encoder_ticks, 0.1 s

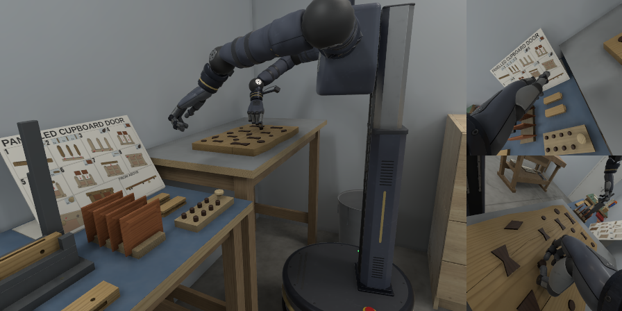R joints 87 58 -116 111 116 -44 -66, 392 -176 874, -4 -1 -100, -16 99 0, 5, tips 17 33 106, 18 61 108, 7 44 66, -10 41 60, -21 40 54. L joints 61 89 -71 122 59 -52 44, 467 385 973, 0 0 -100, -100 0 0, 0, tips 64 -96 80, 23 -81 105, 5 -84 111, -13 -78 106, -32 -69 91. Torso joints 722. Base. Camera 92 1173 1133, 30 -91 -27, -95 -30 -5
3042,2709,733,3312,3372,1547,1300,5,17,33,106,18,61,108,7,44,66,-10,41,60,-21,40,54,2743,3056,1235,3439,2714,1451,2551,0,64,-96,80,23,-81,105,5,-84,111,-13,-78,106,-32,-69,91,722,0,0,2048

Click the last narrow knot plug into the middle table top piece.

3041,2710,733,3312,3372,1547,1299,1,17,34,106,19,57,106,7,44,66,-11,42,59,-21,40,54,2743,3055,1235,3439,2714,1451,2552,0,64,-97,79,23,-81,105,4,-84,111,-13,-78,106,-32,-69,92,722,0,0,2048
